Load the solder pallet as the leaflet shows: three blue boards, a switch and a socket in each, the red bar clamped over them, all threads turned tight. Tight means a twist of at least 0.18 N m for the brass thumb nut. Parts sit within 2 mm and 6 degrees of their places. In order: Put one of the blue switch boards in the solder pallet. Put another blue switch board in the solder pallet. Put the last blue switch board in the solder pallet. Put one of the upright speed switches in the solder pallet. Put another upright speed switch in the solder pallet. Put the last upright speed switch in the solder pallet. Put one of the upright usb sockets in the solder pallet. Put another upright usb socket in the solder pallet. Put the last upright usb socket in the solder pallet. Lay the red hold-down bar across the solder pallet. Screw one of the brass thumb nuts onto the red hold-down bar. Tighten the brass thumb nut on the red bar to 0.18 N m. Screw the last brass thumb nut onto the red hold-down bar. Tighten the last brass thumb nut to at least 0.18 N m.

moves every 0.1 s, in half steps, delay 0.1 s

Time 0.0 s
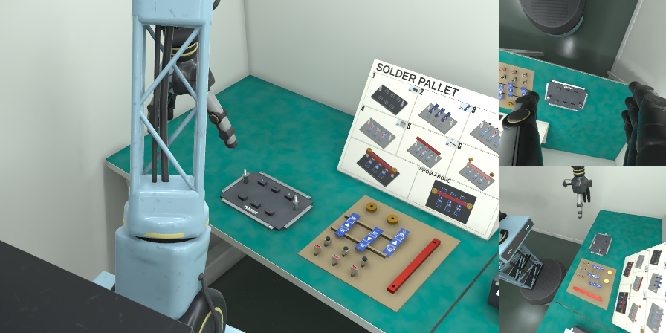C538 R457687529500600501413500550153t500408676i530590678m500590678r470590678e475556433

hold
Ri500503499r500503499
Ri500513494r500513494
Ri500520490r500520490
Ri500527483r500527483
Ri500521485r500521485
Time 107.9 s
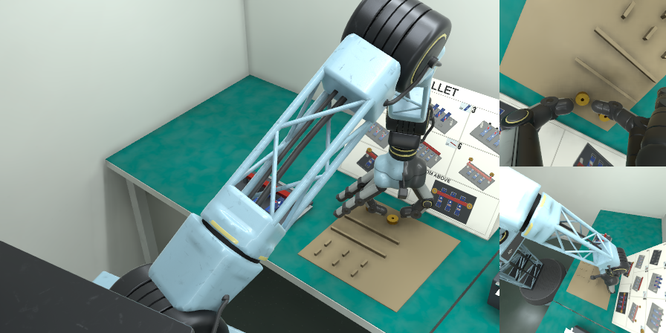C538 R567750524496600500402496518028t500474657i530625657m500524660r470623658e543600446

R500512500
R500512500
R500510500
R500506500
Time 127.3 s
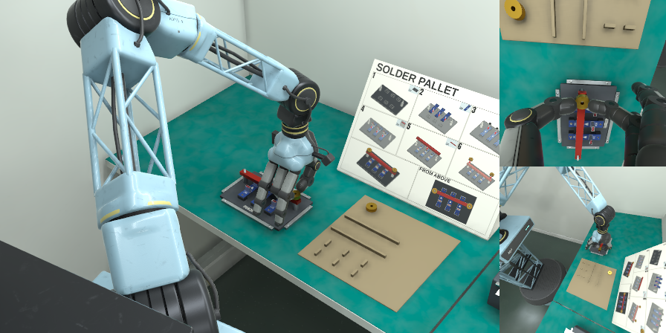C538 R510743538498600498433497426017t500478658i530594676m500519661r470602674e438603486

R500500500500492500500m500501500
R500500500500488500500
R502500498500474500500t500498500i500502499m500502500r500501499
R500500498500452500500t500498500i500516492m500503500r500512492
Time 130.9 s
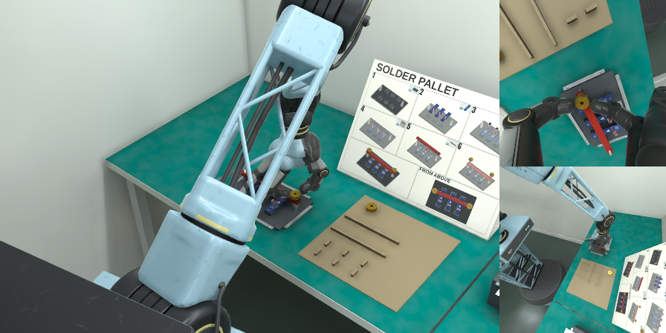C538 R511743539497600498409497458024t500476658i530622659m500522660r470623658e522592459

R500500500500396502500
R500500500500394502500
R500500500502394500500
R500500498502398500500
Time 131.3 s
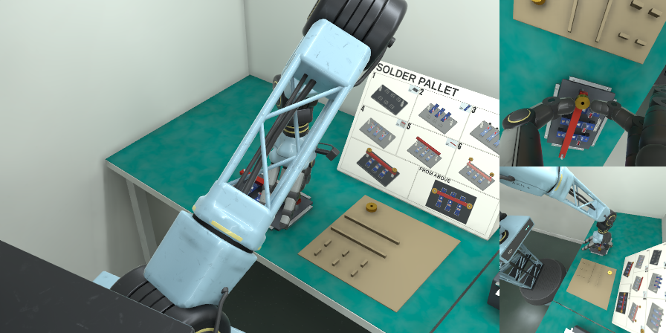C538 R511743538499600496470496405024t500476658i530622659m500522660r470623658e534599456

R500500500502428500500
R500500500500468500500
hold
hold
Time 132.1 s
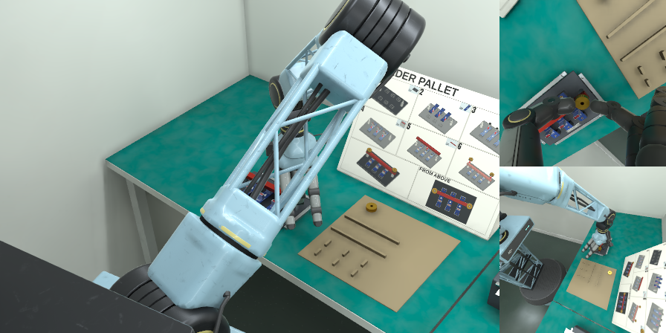C538 R511743539501600497510497401021t500477658i530623658m500521660r470623658e536601455

R500498498500516500500t500499500m500495500
R500500498500536500500t500500499m500498499r500501499
R498500498500558500500t500502498i500496504m500495497r500499501
R498500500500582500500t500505498i500493506m500493496r500495504
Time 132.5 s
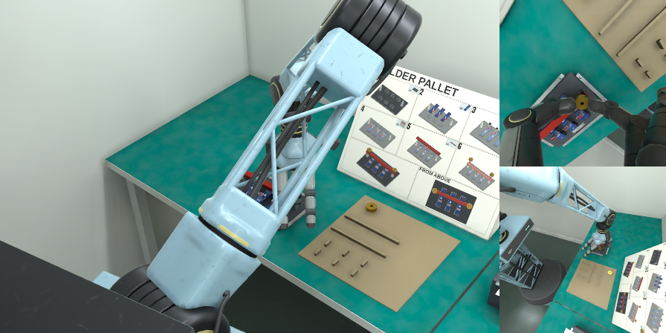C538 R511743538500600497486497401018t500477658i530624657m500518660r470622659e534599455

R498500500500596500500t500505498i500493506r500491507
R500500500498604500500t500506498i500492506m500493497r500492507
R500500500498606500500i500492506r500492506
R500500500498608500500i500492506m500492496r500492505
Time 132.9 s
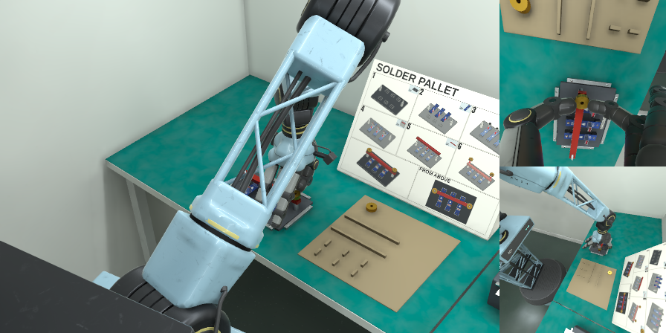C538 R511743538497600497432496427018t500478658i530616664m500518660r470615665e528595457

R500500500500608498500i500492505r500495504
R500500500500610498500i500492505
R498500500500610500500i500492505r500503498
R500500500500610500500i500492504
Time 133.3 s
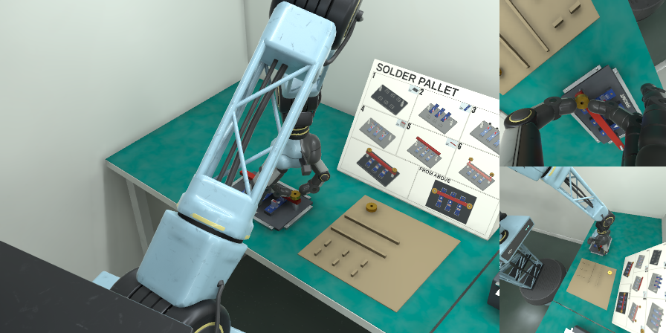C538 R511743539497600500400497494017t500478658i530606671m500519660r470605672e518590460

R500500500498610500500
R498500500498610500500
R500500500500610500500i500496502
R500500500500610498500
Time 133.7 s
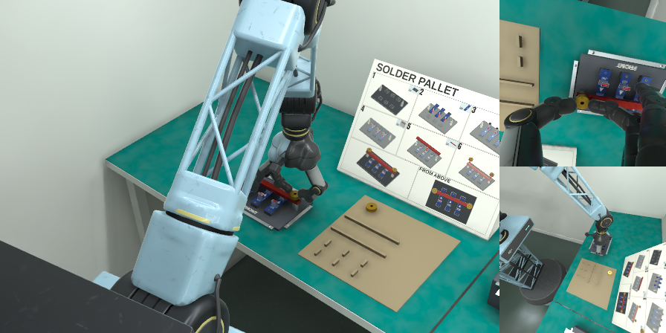C538 R511743539497600502425496565017t500478658i530599674m500519660r470605672e508586463

R500500500498610498500
R500500500498610500500
R500500500500612500500
R500500500500614498500
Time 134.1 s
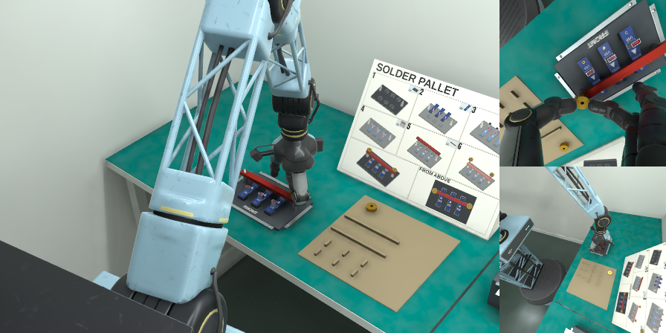C538 R511743539499600503492497600017t500478658i530596676m500519660r470605672e495584466

R500500500500614498500
R500500500500612498500
R500500500500610498500
R500500500498610498500
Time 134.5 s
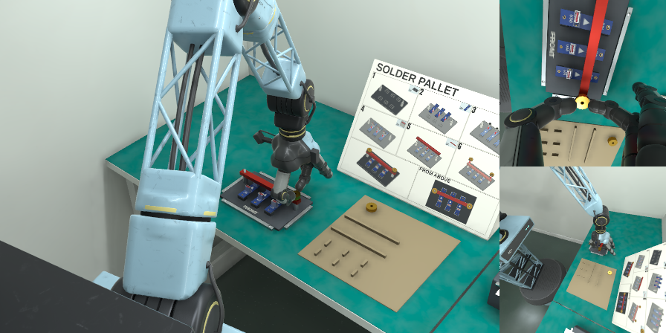C538 R511743539502600503565496576017t500478658i530596676m500519660r470605672e482583471

R502500500500610500500
R502500498500610500500
R500500498500610498500
R500500498498610498500
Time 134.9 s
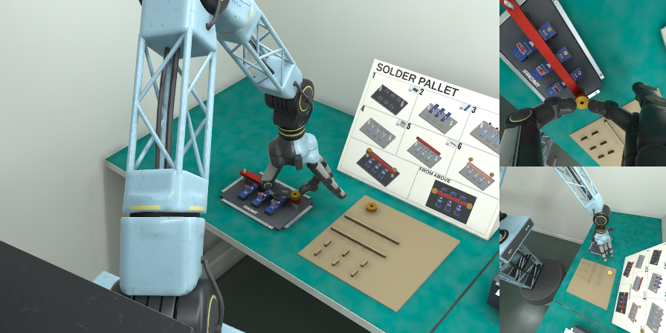C538 R511743539503600501600497509017t500478658i530596676m500518660r470605672e470586475

R500500500500610498500
R500500498500610498500
R500500498500608498500
R500500498500606500500
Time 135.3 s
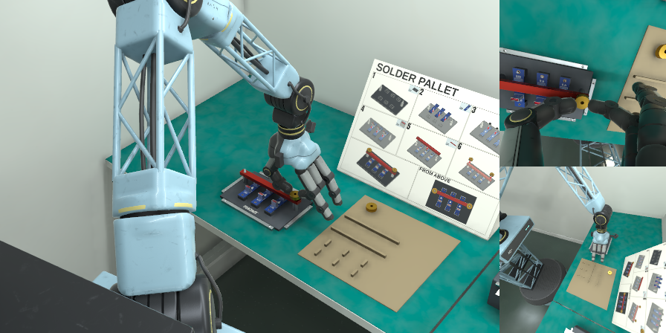C538 R510743538503600498577497437017t500478658i530596676m500518660r470605672e458590479

R500500500500604500500
R500500500498604498500
R500500500498606498500
R500500498500606500500
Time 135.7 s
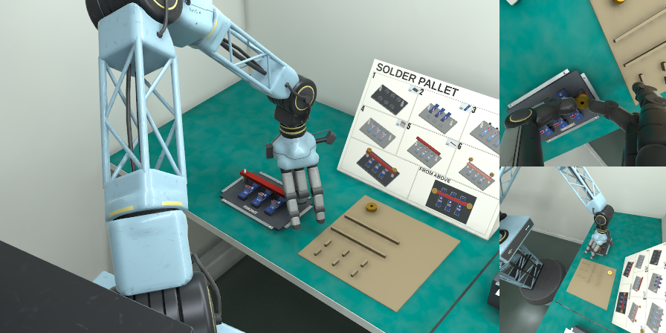C538 R510743538500600496515496401017t500478658i530596676m500519660r470605672e449596482

R500500498500604500500
R500498498500602500500
R500498500500590498500
R500498500500554498500
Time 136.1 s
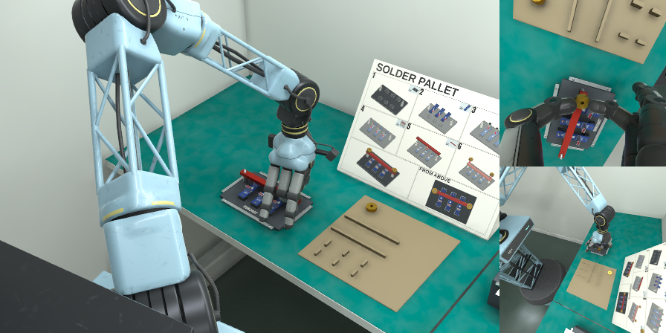C538 R510743538498600497446496416017t500478659i530596676m500518660r470605672e441601485

hold
hold
hold
R502498500500500500500
Rt500505497i500499500m500493496
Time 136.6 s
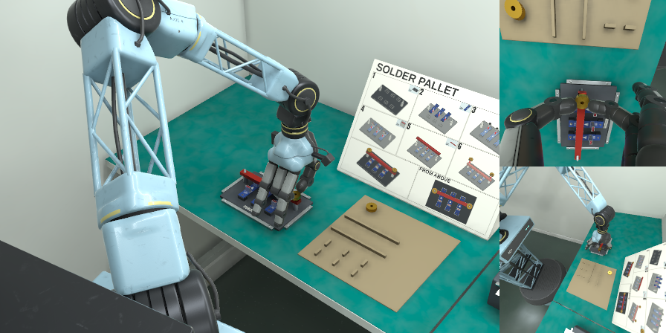C538 R510743538498600498433497426017t500478659i530595676m500519660r470605672e439603486

R500498500500498500500t500502499m500497499r500501499
R500498498500496500500t500499500i500501500m500500501r500501500
R500498498500492500500i500501500m500501500
R500500498500488500500t500499500r500502499e500502500
R500500500500470502500t500498500m500502500
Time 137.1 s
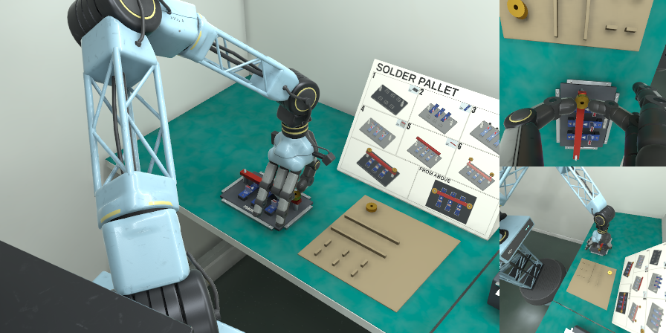C538 R510743538498600497437497422019t500477659i530596676m500519661r470605672e439603486

R500500500500450502500t500497500i500505497m500503500r500504498
R502500500500424500500i500507497m500503500r500504497
R502500500498406500500t500499500i500516490r500509494
R498500500498396500500i500516490r500507495
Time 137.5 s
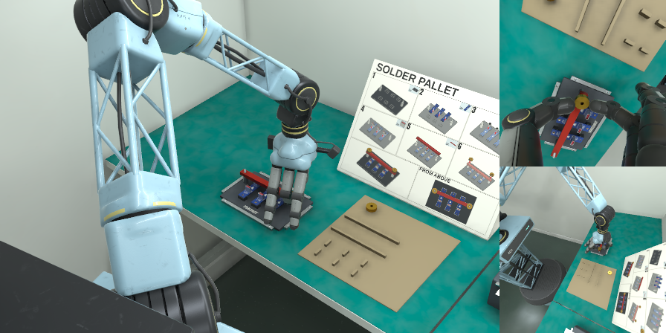C538 R510743538499600496480496402024t500475658i530604672m500522661r470607671e444599484

R500500500498396500500i500515490m500500499r500514489
R500498500500394500500i500513490r500509493
R500500500500392500500i500509493r500508494e537474485
R500500500500392502500t500501499
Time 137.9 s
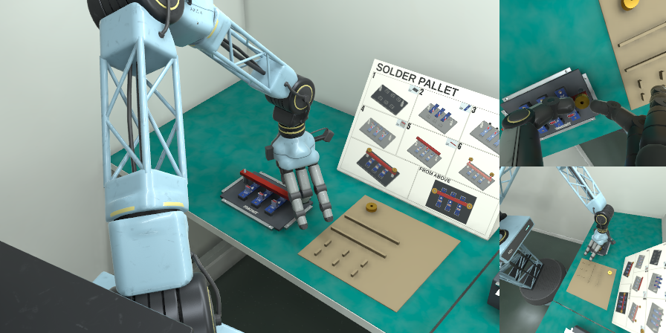C538 R510743539502600496543496410024t500475658i530620661m500522660r470615665e450595482

R498500500498390500500i500503497r500505496
R502498502500390500500r500506495
R500500500500390500500
R502498500500390500500
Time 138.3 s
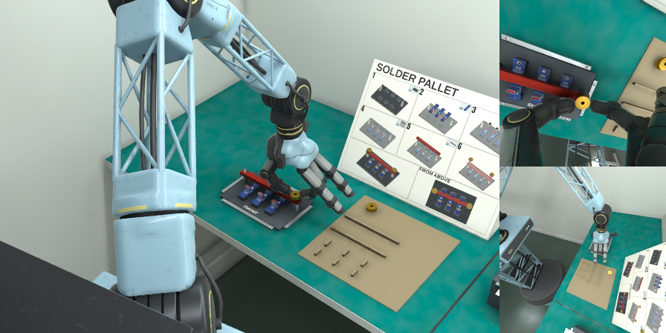C538 R511743539505600499597495475023t500476658i530624657m500522660r470622659e461589478

R500500498500390500500r500502498
R500498500500392502500r500502498
R500500500500392502500
R500498500500390502500r500503497
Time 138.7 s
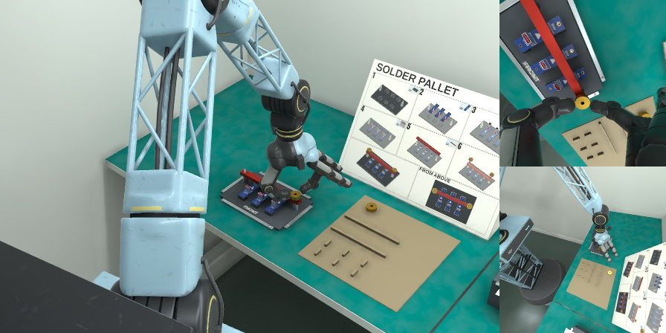C538 R511743539505600502591495541023t500476658i530624657m500522660r470622659e470585474

R500500500500390502500
R500500498500390502500
R500500500500390502500
R500498500500390502500
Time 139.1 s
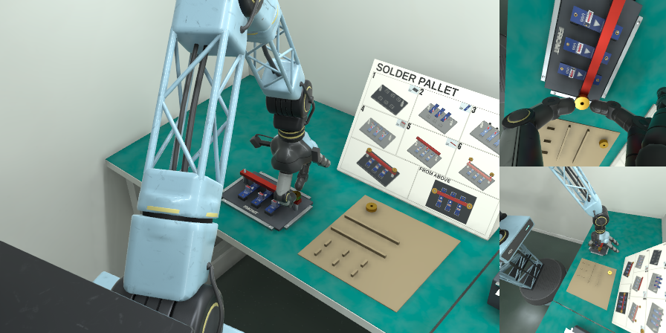C538 R510743539502600505527495596023t500476658i530624657m500522660r470622659e488583468

R500498500500390502500
R500500498502390502500
R500500498502390502500
R500500498500392502500
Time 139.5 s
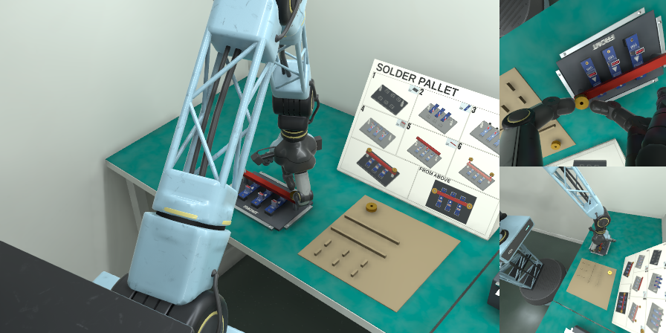C538 R510743539498600505461495592023t500476658i530624657m500522660r470622659e498584465

R500502500500392502500
R500502500500390502500
R502500500500390502500
R500500500500390500500
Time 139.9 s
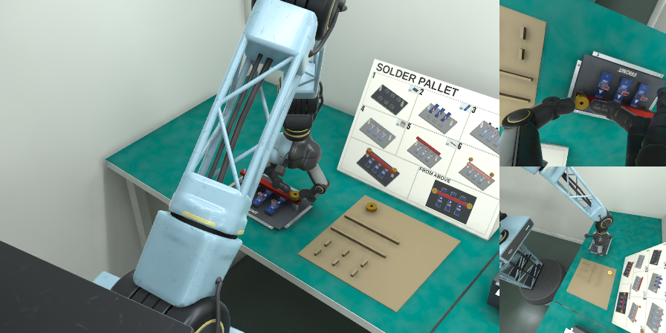C538 R511743539495600502408495539023t500476658i530624657m500522660r470622659e512587461

R500500500500390500500e549524490
R500500500500390502500
R502500500500390502500
R502502498500390502500
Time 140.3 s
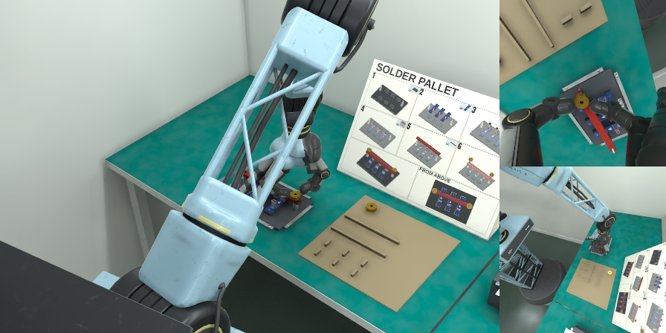C538 R511743539495600498407495463023t500476658i530624657m500522660r470622659e523592459

R500500500502392500500
R500500500502394502500
R500500500500394500500
R500500498500396500500
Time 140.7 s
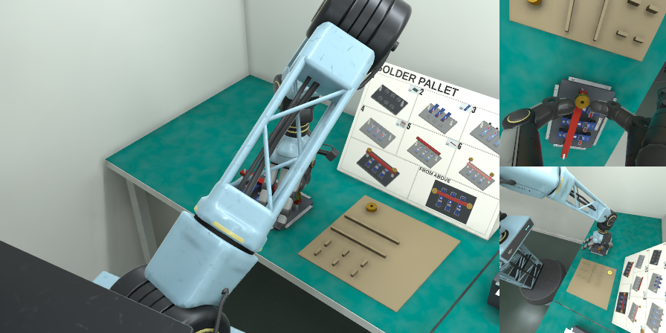C538 R511743538497600495458495409023t500476658i530624657m500522660r470622659e532598456

R498500502500404500500
R500500500500440500500
hold
hold
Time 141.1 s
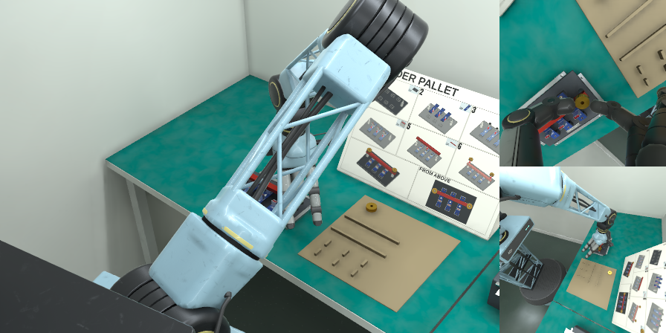C538 R511743538501600495511495401023t500476658i530624657m500522660r470622659e538603455

hold
Rr500503498
Rt500504500m500496500
R500500500500504500500t500505500m500495500
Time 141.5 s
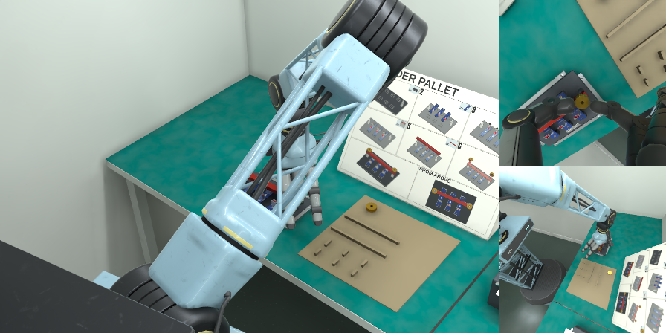C538 R511743538501600495511495401023t500476658i530624657m500522660r470623658e537603455

R500500500500510500500
R500500500500518500500t500499500m500499500
R500500498500536500500t500503498i500497503m500493496r500497502
R500500498500558500500t500508495i500494505m500486492r500493506
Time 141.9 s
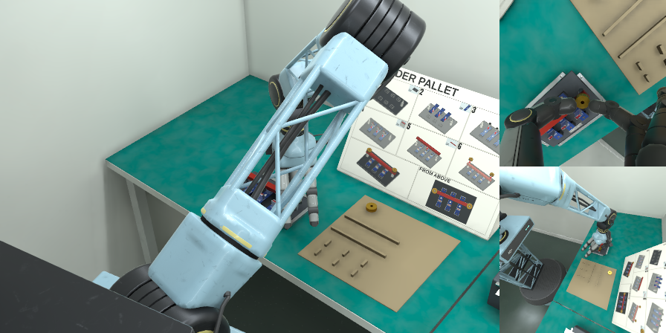C538 R511743538500600495502495400019t500478658i530624657m500519660r470624657e537602455

R500500500500582500500t500512494i500493506m500481490r500492506
R500500500500598500500i500492506r500492506
R500500500498606500500i500492506r500492506
R500500500498610502500t500512493i500492506m500481489r500492505
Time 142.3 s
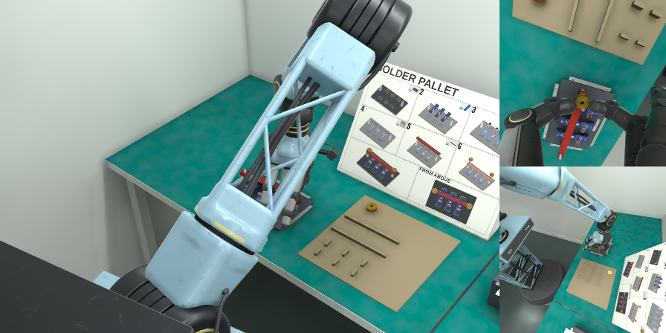C538 R511743538497600496446495416018t500478658i530616664m500519660r470615664e532598456

R500500500498614504500i500492505r500492505
R500500500496616506500i500492505r500492505
R498500500495616508500i500492505r500492504
R498500500497616508500i500492505m500480489r500492504
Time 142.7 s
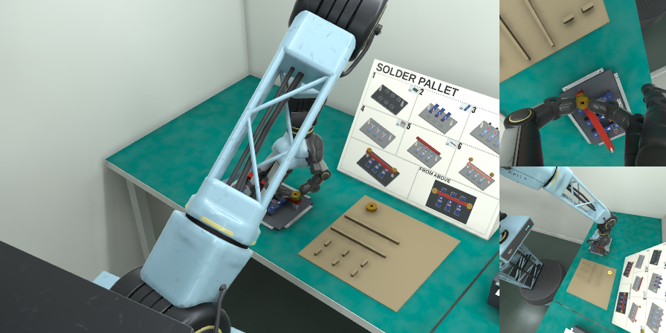C538 R511743539491600498402491480018t500478658i530606670m500519661r470605670e525593458

R498500500500616504500t500512494i500492504r500493504
R496500500500614502500
R496500500500610500500i500496502m500480488r500496503
R496500500500608500500i500497501r500496502
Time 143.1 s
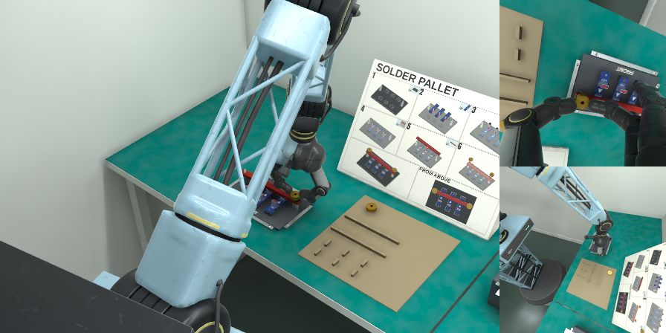C538 R511743539491599508424488564018t500478658i530597675m500519661r470597675e513586459

R498502500498606498500
R498500500498606498500
R498500502496606498500
R498502502494608500500
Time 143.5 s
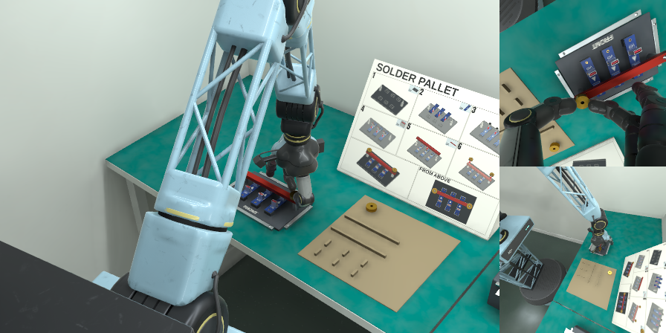C538 R511743539498599511488489599018t500478658i530595676m500519661r470594676e497582464

R498502502492608499500
R500502502492608501500
R500502500494608502500
R500502500496610500500
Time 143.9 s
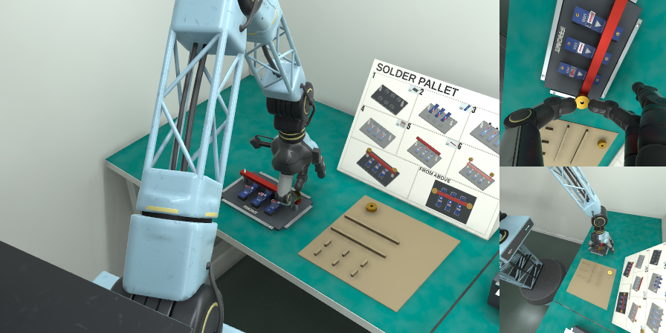C538 R511743539502600506552494585018t500478658i530595676m500519661r470594676e484582469

R500502500498612500500
R500502500498612498500
R500502500500612498500
R500500500500610498500
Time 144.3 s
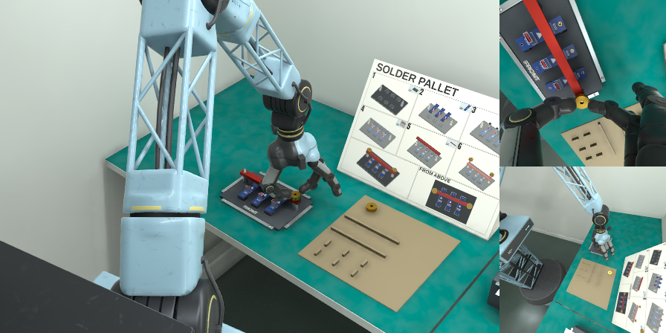C538 R511743539505600501597495524018t500478659i530595676m500518660r470594676e470585474

R500500500500608500500
R500500500498594500500
R500500500498572498500
R500500500500556498500
